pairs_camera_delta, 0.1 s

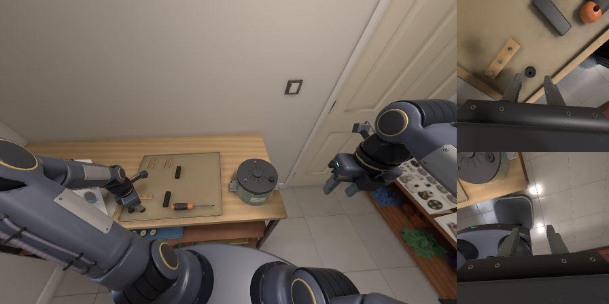R 295 103 408, 0 68 74, 99 8 -7, 48. L -402 233 683, 0 68 74, 66 56 -51, 39. Base. Camera 1592, 0 -68 -74

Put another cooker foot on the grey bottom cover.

R: position x=+0 y=+0 z=+0 | L: position x=-7 y=+17 z=+18 rotation rx=+0.1 ry=-0.2 rz=+0.3 | base forward=+0 left=+0 turn_left=+0.0
